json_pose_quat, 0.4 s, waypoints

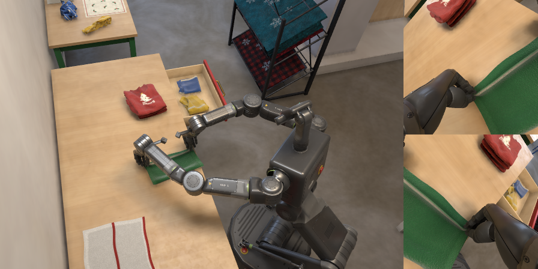R 563 122 812, -34 13 -93, 87 -34 -36, 0, tips 15 42 124, 25 49 125, 4 50 126, -13 47 121, -28 49 109. L 675 335 813, -28 17 -94, -80 50 33, 0, tips 14 -43 124, 21 -52 126, 4 -51 126, -13 -47 122, -27 -48 109. Base. Camera -87 1065 2383, 33 -53 -78, -81 -59 6
{"right": {"position": [0.563, 0.122, 0.812], "rotation": [0.151, -0.813, -0.553, 0.104], "gripper": 0.000, "thumb": [0.015, 0.042, 0.124], "index": [0.025, 0.049, 0.125], "middle": [0.004, 0.050, 0.126], "ring": [-0.013, 0.047, 0.121], "little": [-0.028, 0.049, 0.109]}, "left": {"position": [0.675, 0.335, 0.813], "rotation": [0.083, 0.477, -0.863, -0.145], "gripper": 0.000, "thumb": [0.014, -0.043, 0.124], "index": [0.021, -0.052, 0.126], "middle": [0.004, -0.051, 0.126], "ring": [-0.013, -0.047, 0.122], "little": [-0.027, -0.048, 0.109]}, "base": [0.000, 0.000, 0.000]}

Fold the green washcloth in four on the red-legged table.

{"right": {"position": [0.568, 0.119, 0.805], "rotation": [0.157, -0.814, -0.549, 0.105], "thumb": [0.017, 0.065, 0.115], "index": [0.020, 0.037, 0.120], "middle": [0.005, 0.043, 0.123]}, "left": {"position": [0.682, 0.333, 0.805], "rotation": [0.084, 0.477, -0.862, -0.149], "thumb": [0.017, -0.066, 0.114], "index": [0.019, -0.038, 0.121], "middle": [0.005, -0.044, 0.123], "little": [-0.028, -0.049, 0.109]}}
